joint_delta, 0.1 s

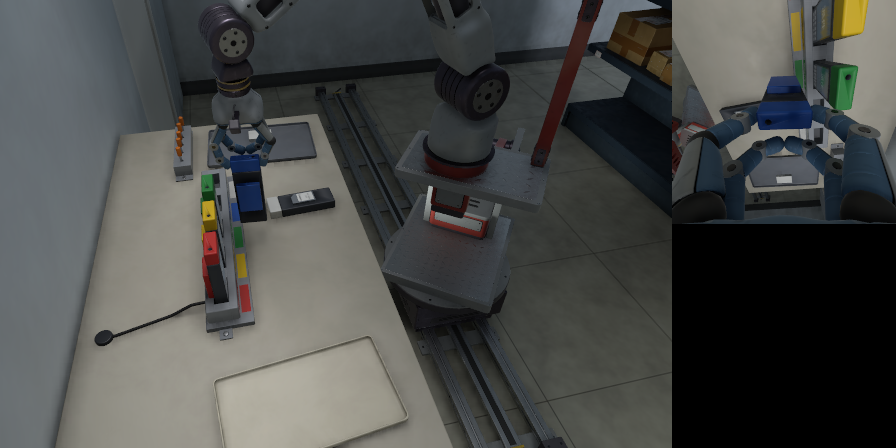R joints 41 23 103 -5 56 20, 670 -361 208, -7 -4 -100, 52 -85 0, 52, tips 18 -33 147, 18 35 147, -18 7 140, -18 -8 140. Torso joints 389. Base. Camera 1335 142 744, -68 -31 -66, -42 91 0

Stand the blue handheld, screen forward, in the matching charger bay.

R523509478500531681485t500514497i500478495m500507503r500493503 B500500500
